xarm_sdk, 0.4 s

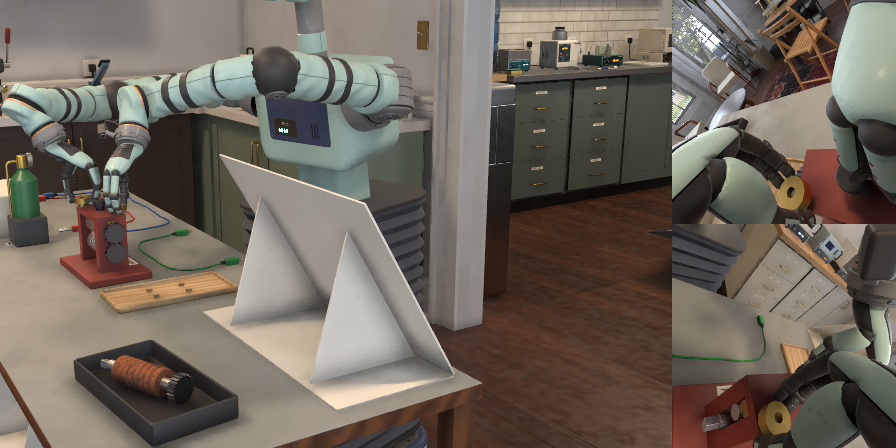R 586 -106 139, 0 0 -100, -41 91 0, 31, tips 13 17 104, 18 61 106, 3 61 105. L 576 1 139, 0 0 -100, -83 -56 0, 31, tips 13 -18 105, 18 -61 105, 3 -61 105. Base. Camera 1456 1317 496, -73 -64 -25, -66 75 0
right.set_servo_cartesian([586.3, -106.3, 138.7, 179.9, 0.1, -155.6])
right.set_gripper_position(325)
right.move_thumb(12.5, 17.5, 104.4)
right.move_index(17.7, 61.0, 105.8)
right.move_middle(3.4, 60.9, 105.5)
left.set_servo_cartesian([576.5, 0.7, 139.3, -179.9, -0.4, -56.1])
left.set_gripper_position(327)
left.move_thumb(12.8, -17.5, 104.6)
left.move_index(17.6, -61.1, 105.2)
left.move_middle(3.4, -61.1, 104.9)
base.move(0.0, 0.0, 0.0)

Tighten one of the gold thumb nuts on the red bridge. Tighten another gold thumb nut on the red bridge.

right.set_servo_cartesian([586.7, -107.5, 139.5, 180.0, -0.3, -157.9])
right.set_gripper_position(215)
right.move_thumb(12.5, 22.5, 104.4)
right.move_index(17.7, 55.0, 105.8)
right.move_middle(3.4, 55.9, 105.5)
left.set_servo_cartesian([576.1, 0.0, 139.4, -179.8, 0.3, -58.5])
left.set_gripper_position(102)
left.move_thumb(12.8, -23.6, 104.6)
left.move_index(17.6, -56.1, 105.2)
left.move_middle(3.4, -57.1, 104.9)
base.move(0.0, -0.3, 0.0)
